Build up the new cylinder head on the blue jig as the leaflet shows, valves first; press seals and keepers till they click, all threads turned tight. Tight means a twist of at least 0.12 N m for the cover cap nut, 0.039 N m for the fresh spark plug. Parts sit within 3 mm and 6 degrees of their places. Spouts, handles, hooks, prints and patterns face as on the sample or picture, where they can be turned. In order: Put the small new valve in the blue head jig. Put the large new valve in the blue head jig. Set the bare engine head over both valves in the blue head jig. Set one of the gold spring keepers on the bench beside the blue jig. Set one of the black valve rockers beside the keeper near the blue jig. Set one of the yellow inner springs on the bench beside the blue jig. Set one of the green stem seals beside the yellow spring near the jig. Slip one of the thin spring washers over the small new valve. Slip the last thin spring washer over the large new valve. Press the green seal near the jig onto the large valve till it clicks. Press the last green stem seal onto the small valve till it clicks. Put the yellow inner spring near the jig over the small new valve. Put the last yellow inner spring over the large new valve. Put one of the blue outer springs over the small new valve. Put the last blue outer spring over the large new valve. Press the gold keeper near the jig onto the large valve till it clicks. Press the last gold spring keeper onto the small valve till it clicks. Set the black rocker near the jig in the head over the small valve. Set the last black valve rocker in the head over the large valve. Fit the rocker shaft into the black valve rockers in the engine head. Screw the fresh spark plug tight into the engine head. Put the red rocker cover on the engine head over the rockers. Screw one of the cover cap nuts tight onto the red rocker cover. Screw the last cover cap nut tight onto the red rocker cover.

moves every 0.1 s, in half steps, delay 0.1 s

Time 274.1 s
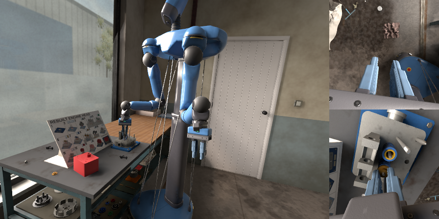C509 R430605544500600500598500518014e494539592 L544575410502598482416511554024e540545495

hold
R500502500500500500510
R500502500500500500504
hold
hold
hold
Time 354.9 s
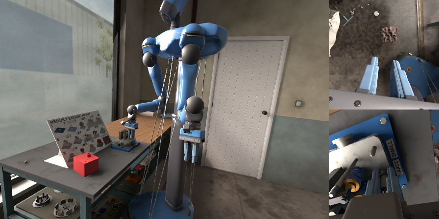C509 R442612546500600500587500450014e500534597 L534575401501598482420511559024e535545487

hold
hold
R500502500500502500510
R500502500500502500508
hold
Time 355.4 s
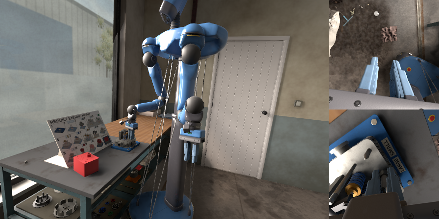C509 R442612546500600500579500438014e500534597 L534575401501598482420511559024e535545487

hold
hold
hold
R500500500500496500500
R502498500500484500500
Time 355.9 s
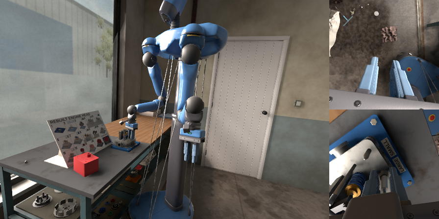C509 R442612546500600500579500438022e500534597 L534575401501598482420511559024e535545487

R500498500500468500500
R500498500498452500500
R500500500498438500500
R500500500500418500500
R500500500500400500500
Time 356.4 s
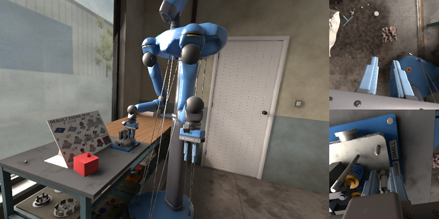C509 R442612546500600499597500477022e501534597 L534575401501598482420511559024e535545487

R500500500500392500500
R500500502500392500500
R500500500500390500500
R500500500500390500500
R500500500500390500500
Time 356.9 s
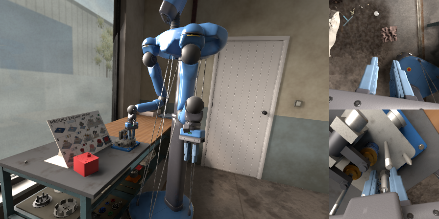C509 R442612546500600500571500571022e501534597 L534575401501598482420511559024e535545487

R500500500500392500500
R500498500500392500500
R500498500500390500500
R500500500500390500500
R500500500500392500500
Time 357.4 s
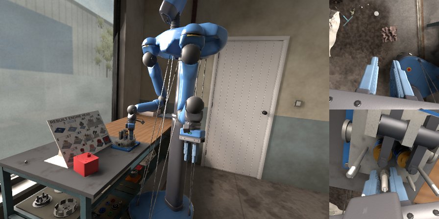C509 R442612546501600500476500597022e500534597 L534575401501598482420511559024e535545487

R500500500500392500500
R500500500500390500500
R500500500500390500500
R500500500498390500500
R500500500498390500500
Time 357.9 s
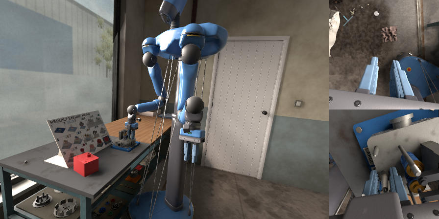C509 R442612546501600500404501529022e500534597 L534575401501598482420511559024e535545487

R500500502500392500500
R500498502500392502500
R500498500500390502500
R500500500500390500500
R500500500500394500500
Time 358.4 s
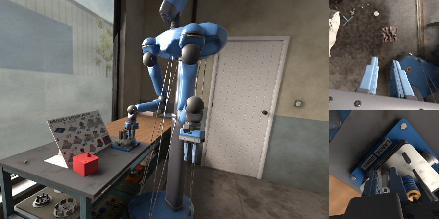C509 R442612546500600500426500433022e501534597 L534575401501598482420511559024e535545487

R500500500500408500500
R500500500500428500500
R500500500500456500500
R500500500500480500500
hold
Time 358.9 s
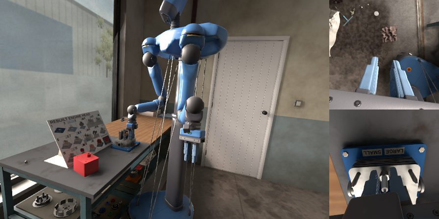C509 R442612546501600500483500401022e500534597 L534575401501598482420511559024e535545487

R500500500500498500500
R500498500500500500490
hold
R500500500
hold
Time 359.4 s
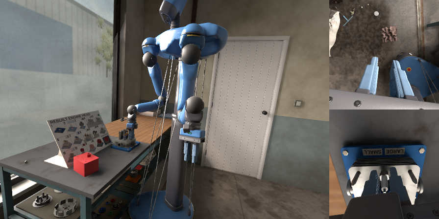C509 R442612546501600500485500401019e500534597 L534575401501598482420511559024e535545487

hold
hold
R500500500500504500500
R500500500500526500500
R500500500500554500500
R500500500500580500500
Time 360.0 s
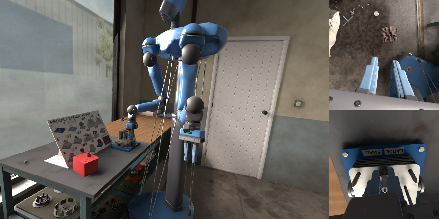C509 R442612546501600500477500403014e500534597 L534575401501598482420511559024e535545487

R500500500500596500500
R500500500500604500500
R500500500500606500500
R500500500500606500500
R500500500500606500500
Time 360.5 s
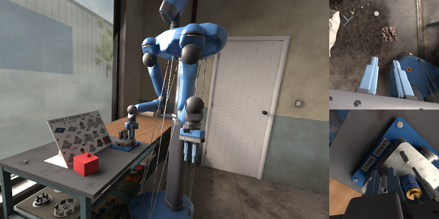C509 R442612546500600500410500456014e500534597 L534575401501598482420511559024e535545487

R500500500500604500500
R500500500500604500500
R500500500500606500500
R500500500500606498500
R500500500500606498500
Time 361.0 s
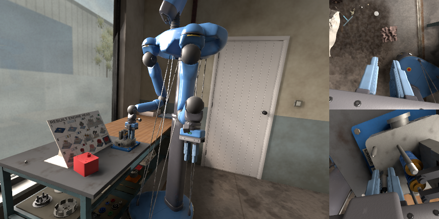C509 R442612546500600500415500552014e500534597 L534575401501598482420511559024e535545487

R502500500500606500500
R502500500500606500500
R500500500500606500500
R502500500500606500500
R502500500500606500500
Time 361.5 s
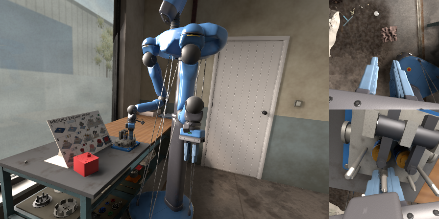C509 R442612546500600500498500600014e500534597 L534575401501598482420511559024e535545487

R502500500500606498500
R502500500500606498500
R502500500500606500500
R500498500500604500500
R500498500500606500500
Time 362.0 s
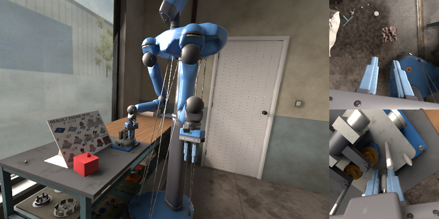C509 R442612546500600500583500556014e500534597 L534575401501598482420511559024e535545487

R500498500500606500500
R500498498500606500500
R500498498500602500500
R500498500500584500500
R500498500500560500500
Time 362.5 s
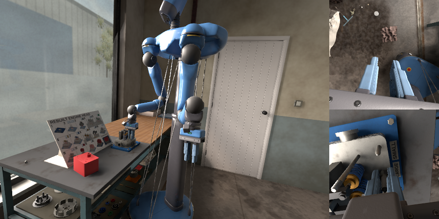C509 R442612546500600500592500461014e500534597 L534575401501598482420511559024e535545487

R500498500500532500500
hold
hold
hold
R500498498500500500500
R500498498500500500508
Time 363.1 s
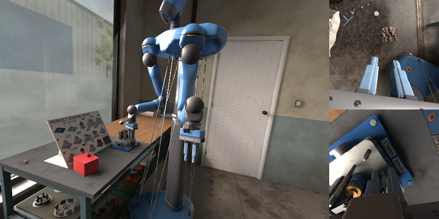C509 R442612546500600500578500437014e500534597 L534575401501598482420511559024e535545487

hold
hold
hold
hold
hold
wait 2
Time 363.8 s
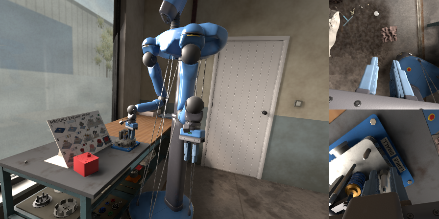C509 R442612545500600500578500437022e500534597 L534575401501598482420511559024e535545487

R500500502500492500500
R500500502500478500500
R500500500500460500500
R500500500500444500500
R500500500500428500500
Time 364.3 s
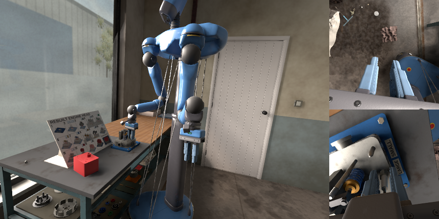C509 R442612546500600500590500456022e500534597 L534575401501598482420511559024e535545487

R500500500500408500500
R502500500500394500500
R500500500500392500500
R500500502500390500500
R500500500500390500500
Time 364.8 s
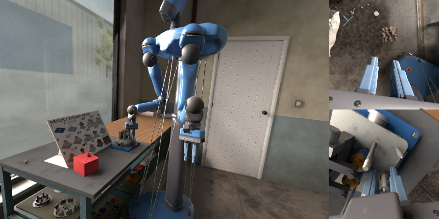C509 R442612546500600500590500544022e500534597 L534575401501598482420511559024e535545487

R500498500500390500500
R500498500500390500500
R500500500500390500500
R500500500500390500500
R500500500500392500500
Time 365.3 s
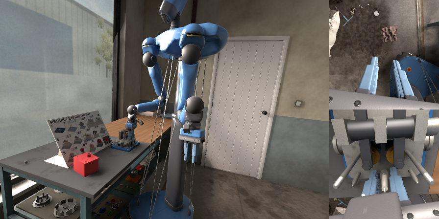C509 R442612546500600500507500600022e500534597 L534575401501598482420511559024e535545487

R500500500500392500500
R500500500500390500500
R500500500500390500500
R500498500500390500500
R500498500500390500500
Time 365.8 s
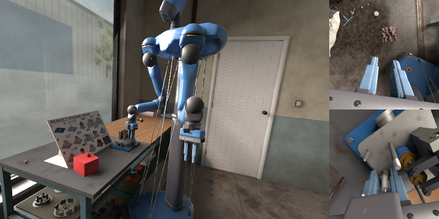C509 R442612546500600500418500557022e500534597 L534575401501598482420511559024e535545487

R500500500500390500500
R500500500500390500500
R500500500500390500500
R500500500500392500500
R500500502500392500500
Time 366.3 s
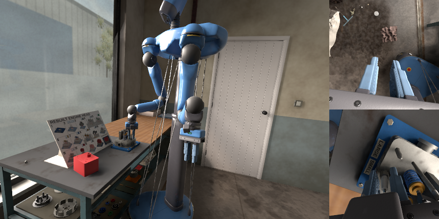C509 R442612546501600500409501458022e500534597 L534575401501598482420511559024e535545487

R500500502500390500500
R500500500500400500500
R500498500498418500500
R500498500498442500500
R500500500500468502500
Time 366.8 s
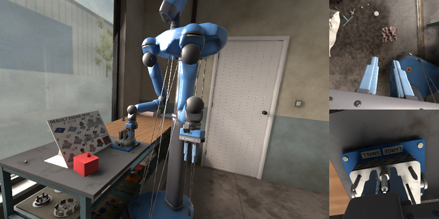C509 R442612546501600500475500403022e500534597 L534575401501598482420511559024e535545487

R500500500500486502500
R500500500500496500500
hold
hold
R500500500500500500490
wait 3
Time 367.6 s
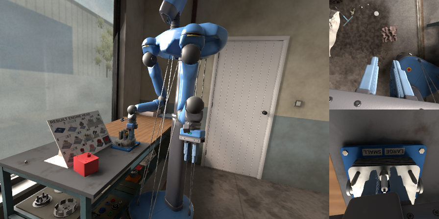C509 R442612546500600500485500401022e500534597 L534575401501598482420511559024e535545487

hold
hold
hold
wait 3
R500498500500514500500
R500498500500540500500
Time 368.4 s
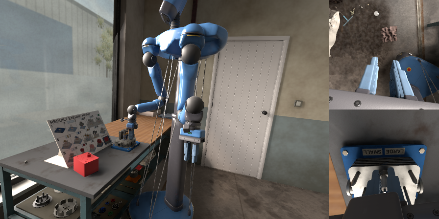C509 R442612546500600500485500401014e500534597 L534575401501598482420511559024e535545487

R500498500500568500500
R500498500500590500500
R500498500500602500500
R500498500500606500500
R500498500500606500500
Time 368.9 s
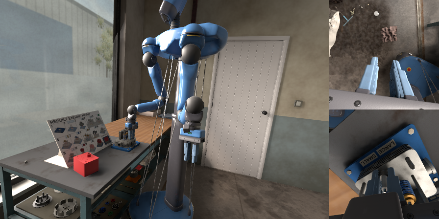C509 R442612546500600500427500432014e500534597 L534575401501598482420511559024e535545487

R500498500500604500500
R500498500500604500500
R500498500500606500500
R500498500500606500500
R500498500500606498500
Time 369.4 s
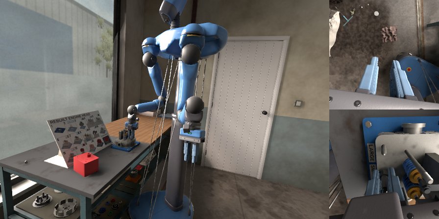C509 R442612546500600500403500524014e500534597 L534575401501598482420511559024e535545487

R500498500500606500500
R500498500500606500500
R500498500500606500500
R500498500500606500500
R500498500500606500500
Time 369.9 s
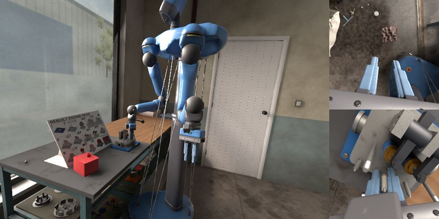C509 R442612546500600500469500595014e500534597 L534575401501598482420511559024e535545487

R500498500500606500500
R500498500500606500500
R500498500500606500500
R500498500500606500500
R500498500500604500500
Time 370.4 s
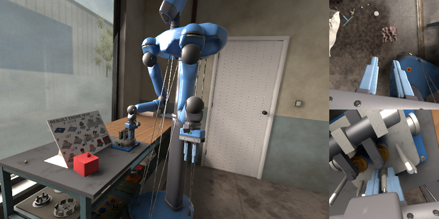C509 R442612546500600500563500578014e500534597 L534575401501598482420511559024e535545487

R500498500500604500500
R500498500500606500500
R500498500500606500500
R500498500500606500500
R500498500500594500500
